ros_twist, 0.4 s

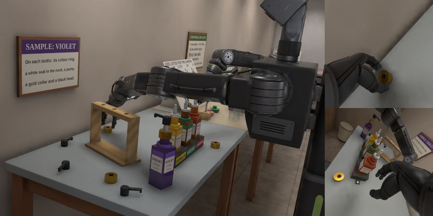R 363 -198 971, 0 0 -100, 41 91 0, 37, tips 13 15 104, 20 64 105, 5 64 105, -9 34 56, -18 33 50. L 705 -18 833, 0 0 -100, -99 16 0, 47, tips 12 -10 105, 20 -69 105, 5 -69 105, -8 -34 55, -18 -33 50. Base. Camera -52 1079 1249, 41 -88 -24, -89 -44 9

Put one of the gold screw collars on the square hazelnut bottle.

right_twist: {linear: {x: 0.000, y: 0.000, z: 0.000}, angular: {x: 0.00, y: 0.00, z: 0.00}}
right_gripper: {position: 0.037}
right_thumb: {thumb_x: 0.000, thumb_y: 0.000, thumb_z: 0.000}
right_index: {index_x: 0.000, index_y: 0.000, index_z: 0.000}
right_middle: {middle_x: 0.000, middle_y: 0.000, middle_z: 0.000}
right_ring: {ring_x: 0.000, ring_y: 0.000, ring_z: 0.000}
right_little: {little_x: 0.000, little_y: 0.000, little_z: 0.000}
left_twist: {linear: {x: 0.000, y: 0.002, z: -0.023}, angular: {x: 0.00, y: 0.00, z: 0.01}}
left_gripper: {position: 0.039}
left_thumb: {thumb_x: 0.000, thumb_y: -0.015, thumb_z: 0.000}
left_index: {index_x: 0.000, index_y: 0.011, index_z: -0.001}
left_middle: {middle_x: 0.000, middle_y: 0.010, middle_z: -0.001}
left_ring: {ring_x: 0.000, ring_y: 0.000, ring_z: 0.000}
left_little: {little_x: 0.000, little_y: 0.000, little_z: 0.000}
cmd_vel: {linear: {x: 0.000, y: 0.000}, angular: {z: 0.000}}
